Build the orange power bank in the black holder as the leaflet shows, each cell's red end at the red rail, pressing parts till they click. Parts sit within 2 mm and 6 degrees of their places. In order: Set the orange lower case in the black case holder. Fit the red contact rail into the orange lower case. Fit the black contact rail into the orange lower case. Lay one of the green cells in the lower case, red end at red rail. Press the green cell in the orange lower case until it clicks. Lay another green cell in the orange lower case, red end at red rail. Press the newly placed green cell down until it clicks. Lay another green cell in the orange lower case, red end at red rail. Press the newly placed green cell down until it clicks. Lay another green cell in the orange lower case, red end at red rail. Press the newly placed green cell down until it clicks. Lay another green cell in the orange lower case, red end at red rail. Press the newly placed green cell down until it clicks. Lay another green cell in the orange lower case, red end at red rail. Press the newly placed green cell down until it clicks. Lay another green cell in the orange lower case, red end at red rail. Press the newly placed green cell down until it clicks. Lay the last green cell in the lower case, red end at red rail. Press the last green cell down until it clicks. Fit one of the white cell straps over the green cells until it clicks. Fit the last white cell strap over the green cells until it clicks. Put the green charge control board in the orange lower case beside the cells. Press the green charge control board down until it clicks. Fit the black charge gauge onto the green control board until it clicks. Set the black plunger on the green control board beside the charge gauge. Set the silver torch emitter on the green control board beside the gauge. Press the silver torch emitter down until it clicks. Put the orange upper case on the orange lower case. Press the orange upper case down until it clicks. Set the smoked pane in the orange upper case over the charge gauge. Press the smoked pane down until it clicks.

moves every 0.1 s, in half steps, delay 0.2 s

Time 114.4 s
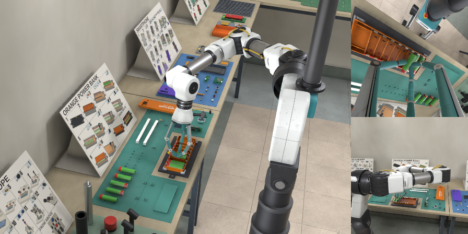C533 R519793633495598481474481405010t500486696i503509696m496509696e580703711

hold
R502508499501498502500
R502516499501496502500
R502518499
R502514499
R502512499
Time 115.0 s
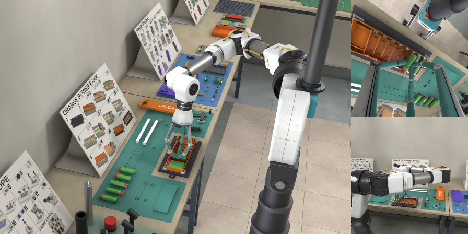C533 R519795633495598482476481405010t500486696i503509696m496509696e580704711

R500512497t500529488i470477481m530477482
R501506494t500510497i489492495m511492495
R500500493t500499500i501500500m499500500
Rt500499500i501500500m499501500
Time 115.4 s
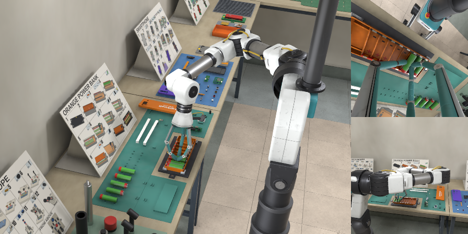C533 R519797633495598482476481405010t500485697i503509696m496509696e580705711

Rt500499500i502501500m499501500
Rt500496500i504503500m496503500
Ri504503500
Rt500499500i504503501m496503501
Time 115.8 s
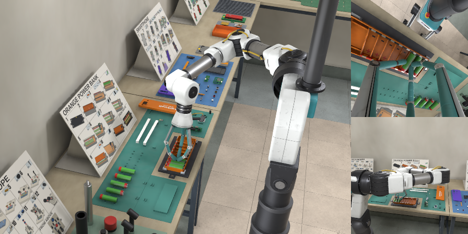C533 R519797633494598482476481405014t500482697i506509696m493510696e579705711

Rt500502500i504503501m497502501
R501496494509500498500t500503500m497502501
R501484492528500491500i504503502
R501478494539500488500
R502480509531500491500
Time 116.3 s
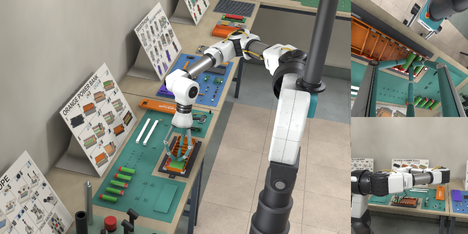C533 R519797633495599484476483404019t500483697i509512696m490512696e576705709

R506494521t500497502i505500501m495500502
R509510518t500495502i506499501m494499502
R506518511i506498501m494499502
R501520502t500497501i504499501m496500501
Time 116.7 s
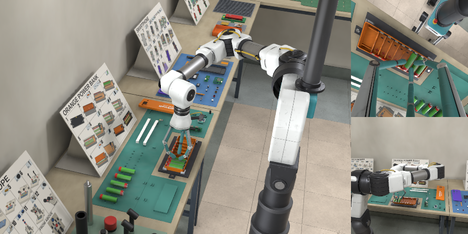C533 R520795635500600500475500403025t500481698i514513698m486513698e570703707

R500520500i504499501m496500501
R503520500i504500502m495501502
Rm494501503
Ri505501504m493502503
